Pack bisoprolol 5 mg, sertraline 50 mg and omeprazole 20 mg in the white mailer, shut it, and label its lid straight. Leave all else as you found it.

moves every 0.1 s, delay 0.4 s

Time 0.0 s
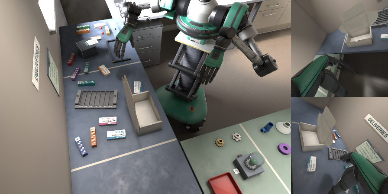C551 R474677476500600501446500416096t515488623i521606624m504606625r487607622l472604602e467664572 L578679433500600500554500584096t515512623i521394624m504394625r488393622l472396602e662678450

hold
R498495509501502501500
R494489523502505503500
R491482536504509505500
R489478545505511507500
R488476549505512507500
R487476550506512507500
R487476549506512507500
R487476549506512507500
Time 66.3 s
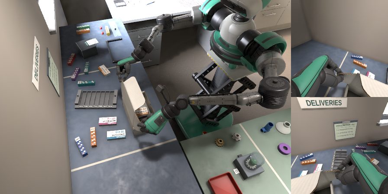C551 R470689429484578440403499525000t514538624i517551626m506543565r491541558l479540553e530665533 L496690363443576530547500588000t513462624i517448626m506457565r490460558l478460552e618637367

R515503494489513506500t505506498m500501499r500501499e504510492 L504502516504488514500
R515504493489512507500e504510490 L503501516503490513500t505498499r499498499l500499500
R514504491489511508500e505511488 L501501517502492510500i501511496
R514505489490510508500 L499501517502493507500t502497499e492513502
R513504488492508507500 L497501517501495504500e490514503
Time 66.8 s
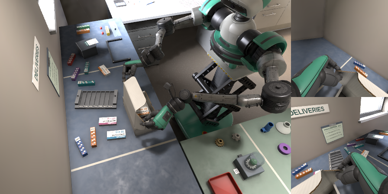C551 R475689429462568437414499551000t513539624i517552626m506544563r490542557l478542551e531670529 L499690368423561519524500597000t514456623i516443626m506455563r490459556l478459551e622642365

R512503486495506504500 L496501516500496501500e489513504
R510502485498505502500 L494500515t500493498e490509504
R507502484 L494500512e491506504
R505502484500501500500
R504502486t498508498 L497500504
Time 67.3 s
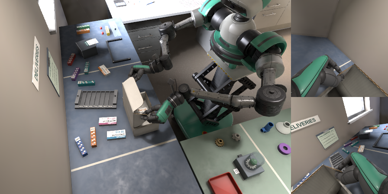C551 R481689425443551435424499566000t516538624i517552626m506545562r490542556l478542551e534675524 L499691375414550510512500599000t517460624i516445625m506455562r490457556l478458551e620648366

R503502490 Lt498495498
L498500503501501500500
hold
hold
Rt496509497i502486495
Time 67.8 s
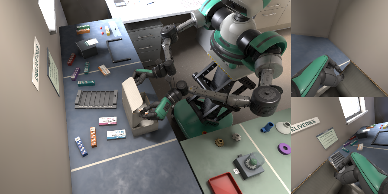C551 R483690419439549438428499569000t519536625i517554626m506545562r490542556l478542551e536675515 L497691378414550508510501599000t517460624i516441626m506455562r490457556l478458551e617650367

R505504497 L501502503
R510508499 L507505505e506510498
R514511500 L511508507e510515497
R515513501501499499500 L512511507500501499500e509517498
R513515501 L511512506e509515498
R512516501502498498500 L510514505500501498500e508516499
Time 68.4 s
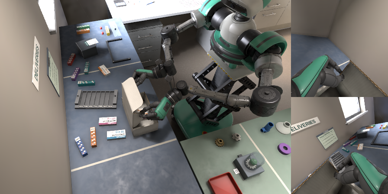C551 R484690419439549438428499570000t518536625i516554626m506545562r490542556l478542551e537675515 L498691379414550508510501600000t517460624i516441626m506455562r490457556l478458551e617651367

R511517501502498497500 L509515505500501497500e507513500
R511517500503498497500 L509515505501501496500t499494498i502514495
R510518500 L508516504
R508519500502499497500 L507518504500500497500
R507519500502499497500 L506518504500500497500
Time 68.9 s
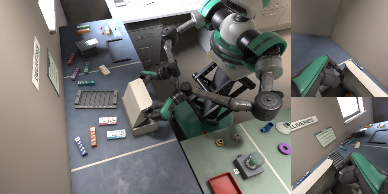C551 R490695421439550438428499570000t515536625i516554626m506545562r490542556l478542551e537678517 L504696381414551508510501599000t515461624i516441626m506455562r490457556l478458551e622658366

R506519500502499497500 L505518504500501497500
R504519500502499498500 L504519502500501497500
R503520499503499498500e501504500 L503520502500501496500
R502516499e500502499 L501516502
hold
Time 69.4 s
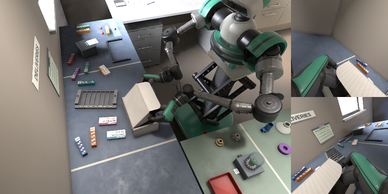C551 R494703422441554440428500570000t515536625i516553626m506545562r490542556l478542551e539682518 L508703383416554508510501599000t515462624i516443626m506455562r490457556l478458551e624661366

R501504499
hold
hold
hold
R500499500t499504499i501494498 L500499499t499496499i501505499
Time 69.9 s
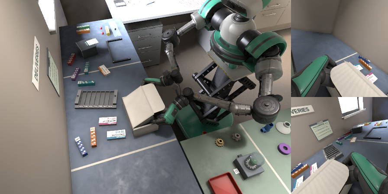C551 R495710423442556441428499569000t516536625i516553626m506545562r490542556l478542551e540684517 L510710383418556509511501599000t515462624i516445625m506455562r490457556l478458551e624664366

R499496502t500499500i500499500 L500497498t499500500i500501500
Ri500501500 L500497498t500501500i500499500
R501498502500499499500t500499500i500502500 L502498499t500502500i500498500
R508497507t500498500i500502500 L511497499t500502500i500498500
R515493515t500497500i500502500e500507515 L521493497500500499500t500503500i500498500
R517488521502498500500t500492499i499510499m500499504r500500503l500499501e501509520 L527488494499501498500t500507500i499493500m500501504r500502504l501502502
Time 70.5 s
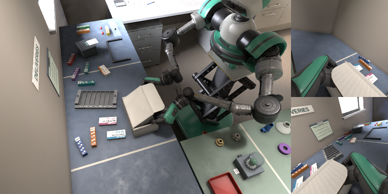C551 R495709423443557441428499569000t516535625i516553626m506545562r490542556l478542551e539683518 L510709383418557509511501599000t515463625i516444626m506455562r490457556l478458551e624663366

R514484524504497500500t499493499i499511499r500499504l500498505 L526483490497503497500r500501503l500501502
R503476528508493500500t499497500i499508500m500499508r500497504l500499504 L521477481494507495500m500501508r500502507l500501504
R493470531512489499500m500500505r500499505l500499503 L515471472492511492500m500500504l500501503
R486466532514487499500m500501504r500499505l500500502 L510467467490513491500t500501500r500500504l501502504
R486466531514487499500m500500502e488473538 L508467467490513491500m500500502r500500502l501501504
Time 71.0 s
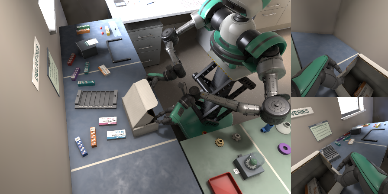C551 R501705430445558440426499567008t516529624i516560625m506544565r490542558l478541552e539686524 L518706381420559509512501599007t515469625i516438626m507456565r490458558l478459552e631661364

R487469527512488499500m500500502l501500502e491473534 L508471470491512491500m500499503r500500502l501501503
R489473522510490499500m500500502r500500502 L507475475492510493500m500500502
R494484513506494499500l500500502 L504485485495507496500m500500502r500500501l500500501
R498494505m500500502l500500501 Lm500500502
Rl500500501
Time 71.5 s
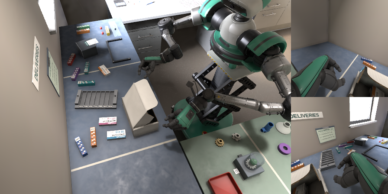C551 R497691446456571445415486550012t515528625i515566626m507544571r490540565l478540557e534677541 L525691367431571514532513594011t515472624i515435626m507457570r490459564l478461558e648653362

R499501500500500500500
R500500500
hold
Lt500504501i500494501m499500504r500501501
Lt499516502i501481502m499497521r500503512l501502505
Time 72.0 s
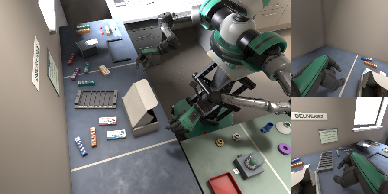C551 R495685450461575447411484543012t515528625i515566626m507544574r490540566l478540559e532671549 L527686362436575515540516590011t515472625i515435626m507456573r490459566l478461559e652650362

Lt500530501i501470501m497476543r498488541l501499526
Lt501532498i504472498m496452544r496456553l497476546
Lt501525496i505479496m499444527r498432539l492440537
Lm501462508r500454515l492438515
Lm501481500r501478500l496464498
Lr500491498l500488496
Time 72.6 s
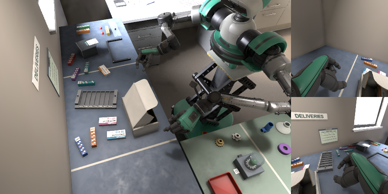C551 R495685450461575447411484543012t515528625i515565626m507544574r490540566l478540559e532671549 L527687362436575515540516590039t514487627i516415628m505452598r490462583l480464569e652650362

Ll501495497
Lr500495499
R501501499501499501500t500498500i500502500 L499497501499501498500t500491501i501503500m500505500r500504500l500503502
R503504497504495504500t500492500i500508500 L495490504497505495500t500485501i501509500m500510500r500510500l500508504
R506507494507492507500t500492500i500508500 L490482508495509491500t500484501i500510500m500513500r500512500l500510505
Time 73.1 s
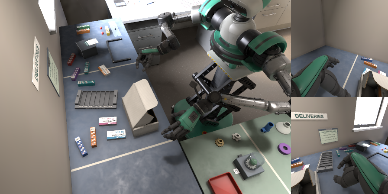C551 R495685450461575447411484543012t515528625i515565626m507544574r490540566l478540559e532671549 L527687362436575515540516590096t515512623i520396625m504394625r487398623l471400605e652650362

R508509493509490510500 L487477511494512489500t499486500i500508499m500512500r500511500l500510504
R509510492510489511500 L487476512494514488500t499486500i500508499m500512500r500512500l500510502
R509511492511488511500 L487475512493514487500t500486500i500511500m500512500r500512500l500512501
R509511491511488511500 L486474512493514487500t500494500i500512500m500512500r500512500l500510500
R509511491510488511500e499496502 L485475513493514487500t500497500i500512500m500511500r500510500l500502499e471485503
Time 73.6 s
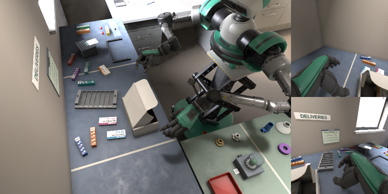C551 R496687449460576449410477536021t515522625i515572626m507544574r490540566l478540559e532671549 L525683363442580516547516587079t516498624i521406626m504403625r487403622l472406607e649649362

R509511492510488510500 L484477514493515488500t500498500i500505500m500505500r500505500l500502499e468482505
R509510492510488510500 L482479517493515488500i500504500m500503500r500503500e467484507
R509511492510488510500 L480482520493514488500t500499500i500501500l500502500
R509510492510488511500 L477486524494513488500t500501500
R509511492510488511500 L475492526494511489500t500499500i500501500
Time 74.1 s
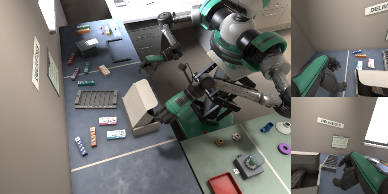C551 R501693445455576454412454511024t515520625i515574626m507544574r490540566l478540559e532671549 L519671369466592518570512571046t515483624i521422625m504422625r487422622l472421609e636644362

R509511491510488511500 L474498527495509492500t500494500i500503500m500501500
R509511490510488510500 L475502527496508494500t500499500i500501500m500499500
R510512485510489510500e498498492 L476505527497507494500m500500501
R510513480509490510500e497499484 L476505527497506494500t500502500i500499500m500500501
R509514474507492507500e498502477 L475506527497506495500i500499500m500501500
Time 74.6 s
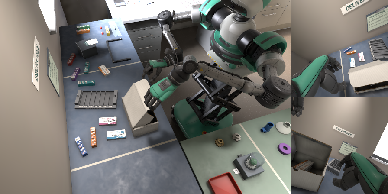C551 R505698441449575457423439484024t515520625i515574626m507544574r490540566l478540559e532670550 L509663380490599512586502551042t515482624i521425625m504425625r487425622l472423609e617636368

R506513470505495504500e499505473 L475507526497506495500
R505511467502497502500e501507469 L476506526497506495500
R505510468e503508468 L480505522497505496500
R504508469e504508469 L489502513
R503506474500500500500e504506474 L497500504
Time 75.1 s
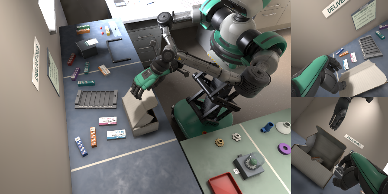C551 R510705432444572460439431461024t515520625i515574626m507544574r490540566l478540559e531670544 L496665393503600507592495540040t515481624i521426625m504426626r487425622l472423609e599634379

R502504484
hold
L500499501
hold
hold
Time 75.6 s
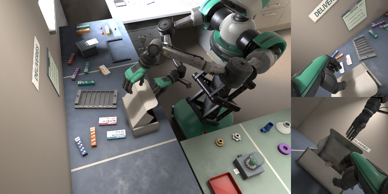C551 R512710416444572460442431458024t515520625i515574626m507544574r490540566l478540559e533674528 L488668402509600503594491534040t515481624i521426625m504426625r487425622l472423609e589634389

R495503495 L508506501t500501500i500499500m500498500r500499500l500499500
R490507490 L515513502501500499500t500502500i500498500l500498500
R491513490 L517517503m500498500e511504486
R496517495 L514518503r500499500e509502489
R501516501 L510520503500500499500e507504492
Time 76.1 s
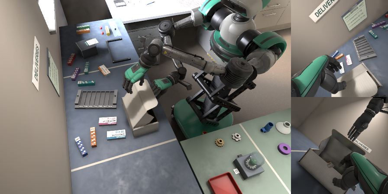C551 R512710415444572460442431458024t515520625i515574626m507544574r490540566l478540559e533674527 L488667402508600503594491534040t515481624i521426625m504426625r487425622l472423609e589634389

R505511503499500500500 L506522502e502510495
R505505502 L503523501501500498500e501511497
L502524500e500509498
L499521499
L495517498
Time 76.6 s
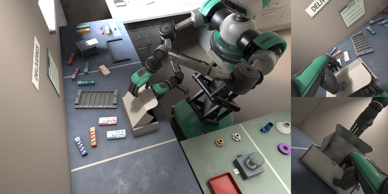C551 R509717412444572460442431457024t515520625i515574626m507544574r490540566l478540559e535677524 L495676403510599503593490534044t515483624i521424625m504424625r487423622l472421609e594636382

L493516497
L492516497t500498500
R500500500 L492515497t500496500
Ri500500499 L493515497
L494515497500500499500i500502500m500501500r500504500l500505500
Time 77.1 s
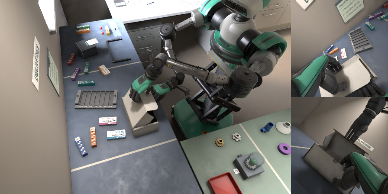C551 R511718412444572459442430458024t515520625i515574626m507544574r490540566l478540559e535678524 L495687403511599505593488534046t515485624i521424625m504424625r487423622l472421609e594640382

L493515497t501490499i500504500m500502500r500506500l500506500
L493515497500500498500
L493514498t500489499
R497498499 L496510498501499499500
R495494498 L498506499500499500500t500493500i500499500
